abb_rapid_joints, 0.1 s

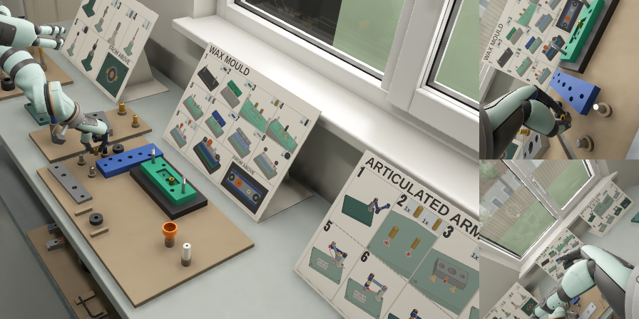R joints 126 52 -65 132 -140 80 -13, 352 101 501, 20 96 -18, 88 -26 -40, 81, tips 13 -10 103, 18 89 104, 3 90 105. L joints 51 85 -72 124 51 -76 101, 441 367 53, -3 20 -98, -99 -17 0, 2, tips 13 -28 104, 14 -49 105, 5 -37 58. Torso joints 241. Camera 419 -736 827, 28 76 -59, 95 -29 9
T_ROB_R: MoveAbsJ [126.3,51.6,-65.4,131.6,-140.2,79.8,-13.2], vmax, fine, tool0;
T_ROB_R: g_MoveTo 80.6;
T_ROB_R: Set_thumb [12.6,-10.3,103.3];
T_ROB_R: Set_index [17.8,89.0,104.3];
T_ROB_R: Set_middle [3.4,89.6,105.3];
T_ROB_L: MoveAbsJ [51.2,85.0,-71.5,123.9,50.7,-76.3,101.3], vmax, fine, tool0;
T_ROB_L: g_MoveTo 1.8;
T_ROB_L: Set_thumb [12.6,-28.2,104.0];
T_ROB_L: Set_index [13.5,-48.7,105.3];
T_ROB_L: Set_middle [5.4,-36.7,57.8];
Set_torso [240.9];

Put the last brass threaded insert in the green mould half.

T_ROB_R: MoveAbsJ [126.2,51.6,-65.4,131.6,-140.2,79.7,-13.2], vmax, fine, tool0;
T_ROB_L: MoveAbsJ [55.6,84.5,-69.7,124.1,57.9,-80.4,99.7], vmax, fine, tool0;
T_ROB_L: g_MoveTo 0.0;
T_ROB_L: Set_thumb [13.3,-33.6,102.6];
T_ROB_L: Set_index [14.2,-44.0,103.9];
T_ROB_L: Set_middle [5.3,-36.6,58.4];
